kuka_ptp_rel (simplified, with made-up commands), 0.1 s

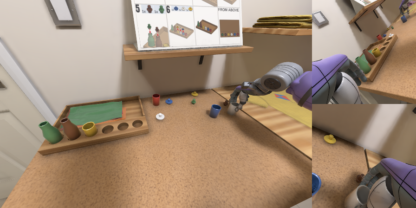R joints 125 91 -89 100 -116 60 -136, 514 -526 50, 3 -2 -100, 88 -47 3, 35, tips 15 21 124, 24 71 125, 6 71 125, -10 41 59. L joints 125 109 -89 111 138 -52 -61, 414 389 98, 24 -24 -94, -66 67 -34, 51, tips 15 -14 124, 21 -80 125, 4 -80 125, -13 -81 122. Torso joints 257. Base. Head -17 36. Camera 213 -26 374, 77 -24 -59, -29 -96 0

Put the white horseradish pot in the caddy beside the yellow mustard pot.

R: PTP_REL {A1 0.25, A2 0.01, A3 0.45, A4 0.02, A5 0.28, A6 0.62, A7 -0.34}
R: GRIP(20.4)
L: GRIP(51.1)
